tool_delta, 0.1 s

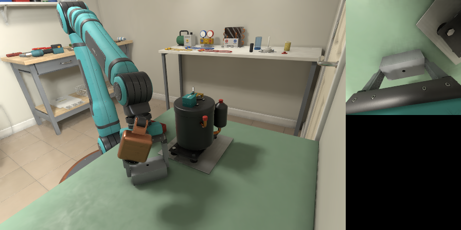R -97 381 421, 8 96 -28, 96 0 28, 98. Camera 407, -3 46 89, 100 7 0

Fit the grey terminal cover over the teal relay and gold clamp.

R500500500500500500492
